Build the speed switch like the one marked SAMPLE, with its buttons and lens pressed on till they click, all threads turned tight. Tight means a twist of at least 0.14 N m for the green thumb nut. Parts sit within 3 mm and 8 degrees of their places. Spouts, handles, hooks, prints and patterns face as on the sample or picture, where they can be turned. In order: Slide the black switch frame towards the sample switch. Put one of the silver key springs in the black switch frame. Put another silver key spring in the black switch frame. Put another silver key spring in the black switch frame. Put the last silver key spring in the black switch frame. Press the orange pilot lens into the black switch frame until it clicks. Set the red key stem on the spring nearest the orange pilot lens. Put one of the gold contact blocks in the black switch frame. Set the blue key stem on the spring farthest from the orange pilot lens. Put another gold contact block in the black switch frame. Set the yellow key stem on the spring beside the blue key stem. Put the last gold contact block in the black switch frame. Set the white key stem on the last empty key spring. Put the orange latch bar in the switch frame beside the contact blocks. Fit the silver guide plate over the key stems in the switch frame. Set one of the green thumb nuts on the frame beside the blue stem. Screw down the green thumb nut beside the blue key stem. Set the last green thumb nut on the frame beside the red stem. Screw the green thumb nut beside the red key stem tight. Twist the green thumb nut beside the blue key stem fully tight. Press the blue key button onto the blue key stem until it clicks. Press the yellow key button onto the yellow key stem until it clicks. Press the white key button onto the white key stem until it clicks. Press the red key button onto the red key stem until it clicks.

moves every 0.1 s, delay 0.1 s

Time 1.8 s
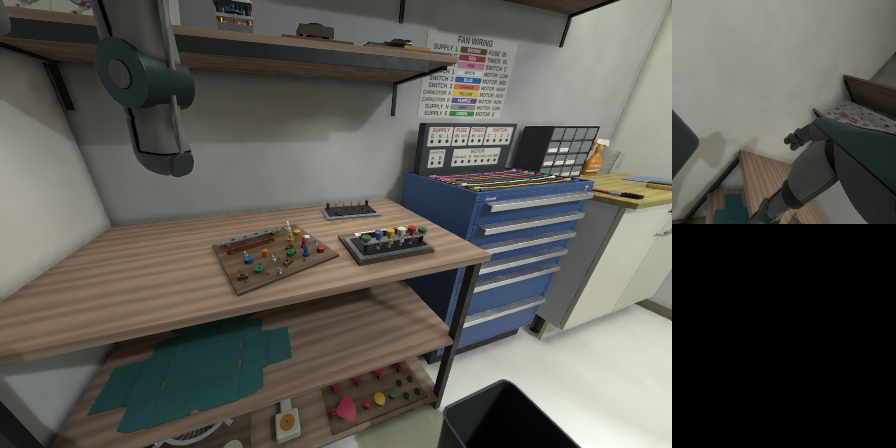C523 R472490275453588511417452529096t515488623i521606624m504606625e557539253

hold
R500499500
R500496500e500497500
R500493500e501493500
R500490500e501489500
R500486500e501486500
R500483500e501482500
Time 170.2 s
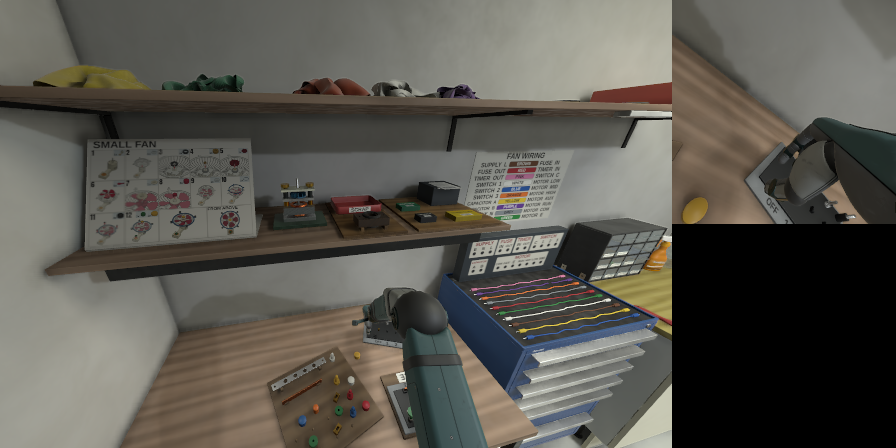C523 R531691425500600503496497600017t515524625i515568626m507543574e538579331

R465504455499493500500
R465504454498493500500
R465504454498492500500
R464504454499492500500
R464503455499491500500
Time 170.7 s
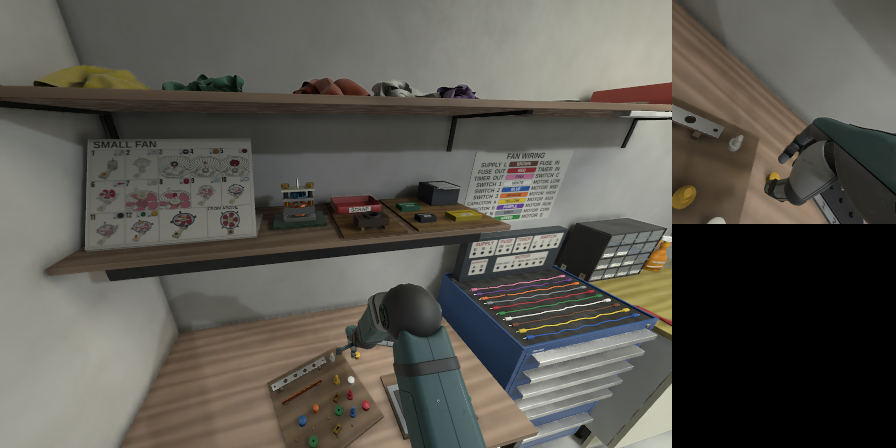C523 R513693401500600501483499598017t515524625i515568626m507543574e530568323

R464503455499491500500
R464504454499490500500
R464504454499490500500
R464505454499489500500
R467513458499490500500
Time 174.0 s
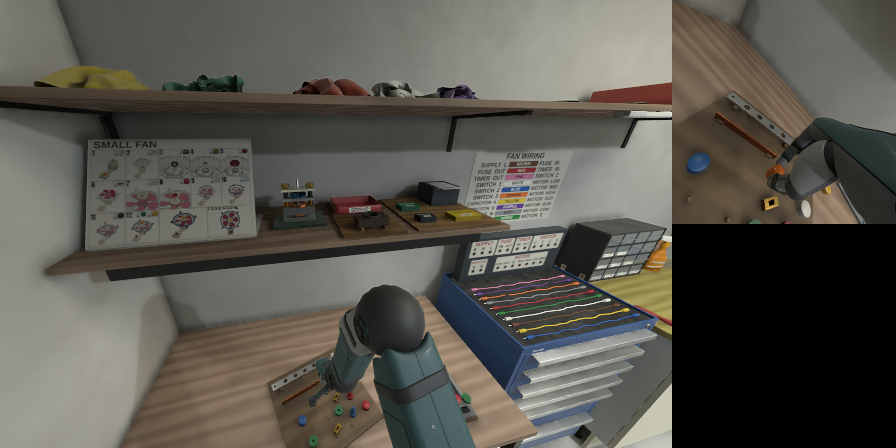C523 R492694372500600500463500593004t515532624i516559626m507543566e518561312

R537499544501510500500
R538498544501510500500
R538498543501510500500m500501499
R538497544501509500500
R538498543501508500500
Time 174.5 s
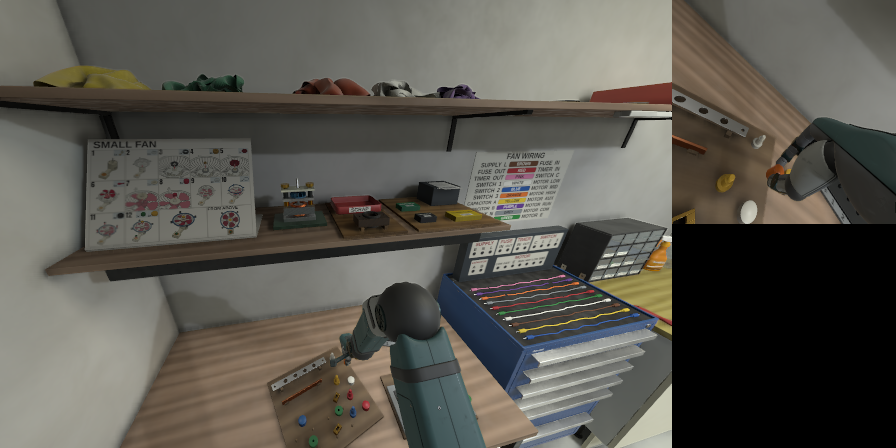C523 R511693396499600501482499598005t515532624i516559626m507544564e528565320

R538498543501508500500
R538498544501508500500
R537497543501507500500
R537497543501506500500
R537498543502506500500
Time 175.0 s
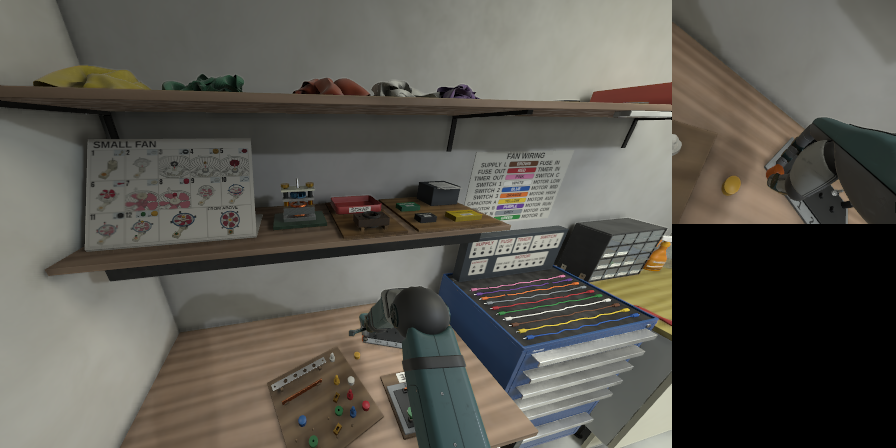C523 R530691419500600502496498600005t515532624i516559626m507544563e537574328

R537500543502506500500
R534506540501505500500
R530513535501504500500
R519518521
R508520508501501500500
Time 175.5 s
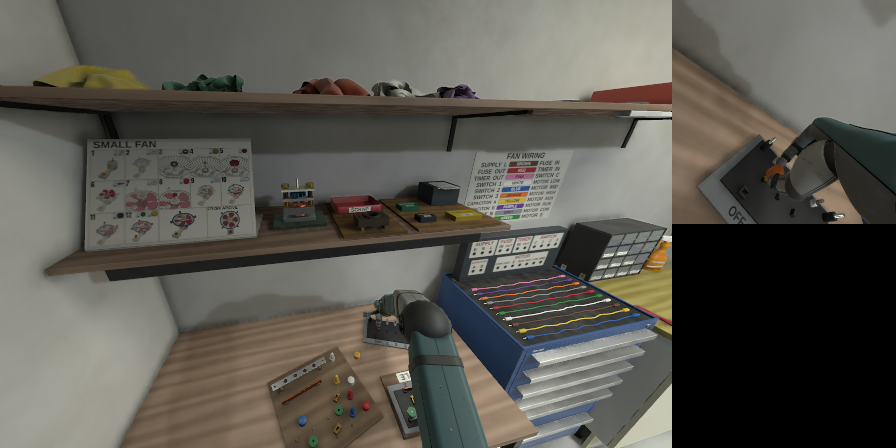C523 R547695440500600503506497600005t515532624i516559626m507544563e545590337

R501514501
R500507500
hold
hold
hold
hold
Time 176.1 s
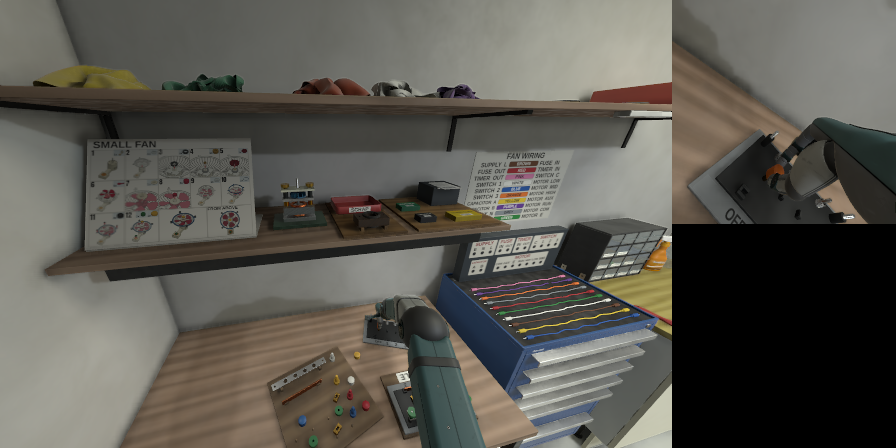C523 R548700441500600503506497600005t515532624i516559626m507544563e546596339

hold
R500503500
R500507500
R500509500
R500508500
hold
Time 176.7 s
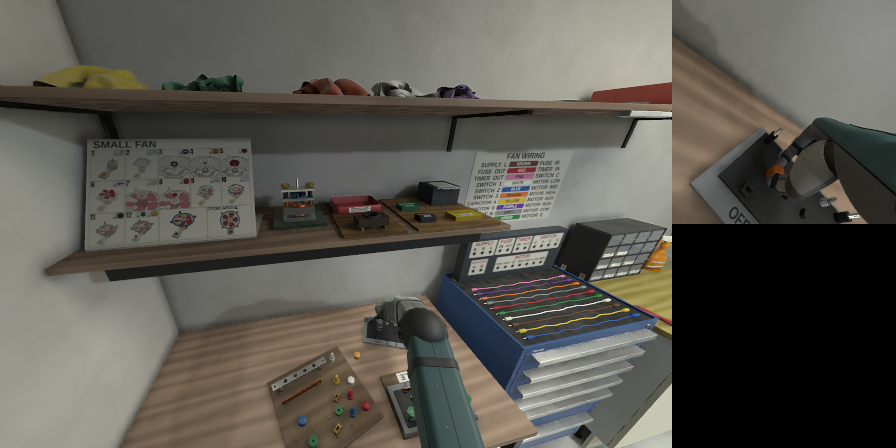C523 R548703441500600503506497600005t515532624i516559626m507544563e546598340

hold
hold
Rt504525490i505476489
R500501500t505536483i507466481
R500505500t505537482i507465480
R500508500
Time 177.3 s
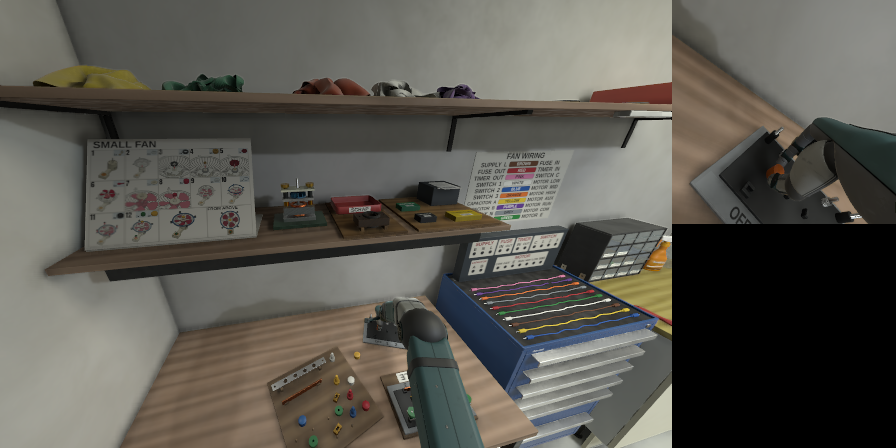C523 R548703441500600503506497600004t515533624i516559625m507544563e546599340

R500510500i507465480
R499510499t506536482
R499511499
hold
R500510499
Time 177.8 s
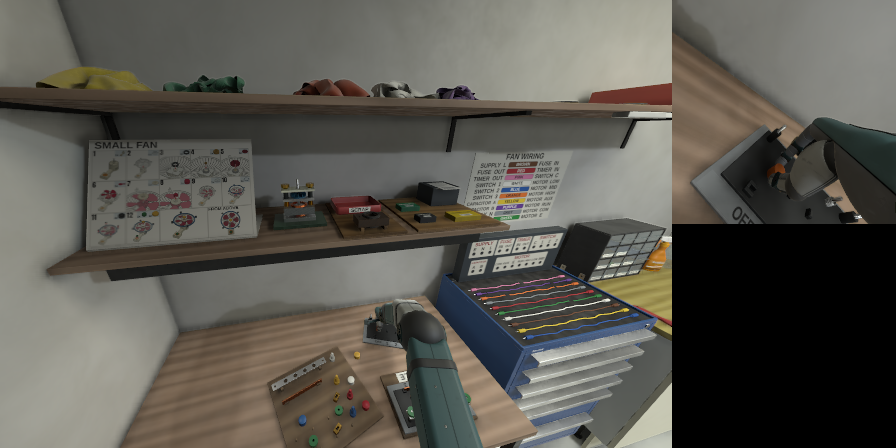C522 R548705442500600504506496600003t515533624i516559625m507544563e546601341

hold
R500509499
R500504499
R500500499
R499499499
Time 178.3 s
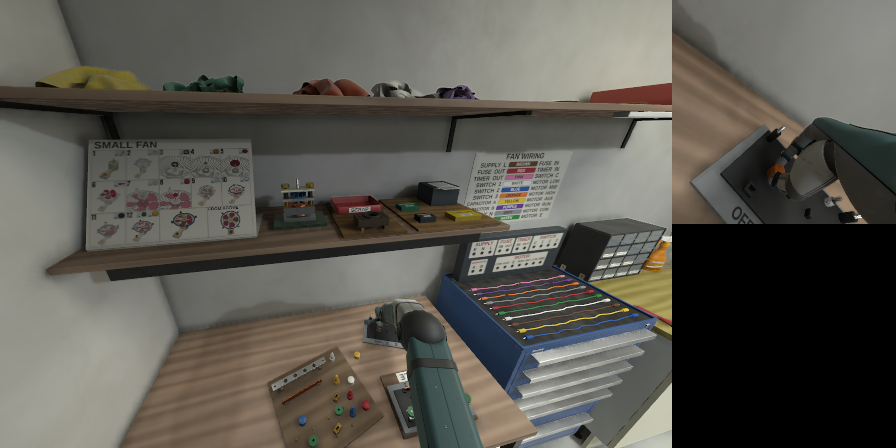C523 R548705442500600504506496600003t515534624i516559625m507544563e546600341

R499499499
R500499500
hold
hold
hold
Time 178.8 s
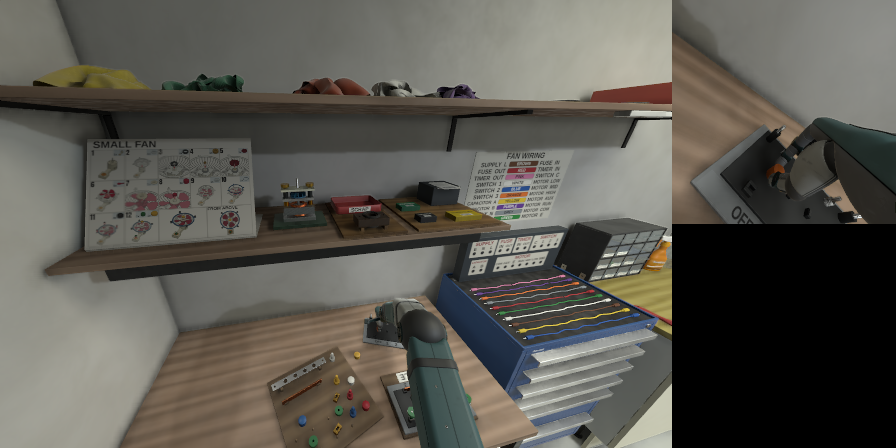C523 R548705441500600503506497600004t515533624i516559625m507544563e546600340

R500499500
hold
R500499500
R500499500
hold
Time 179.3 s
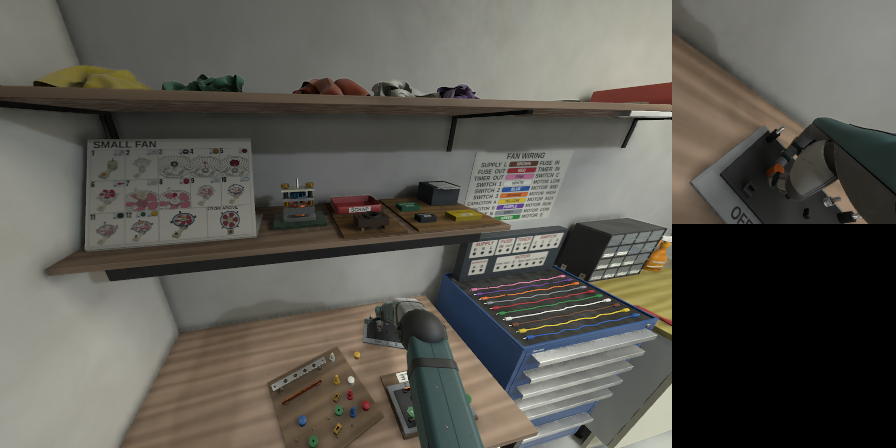C523 R548704441500600503506497600004t515533624i516559625m507544563e546599340

hold
hold
R500505500
R500509500
R500511500
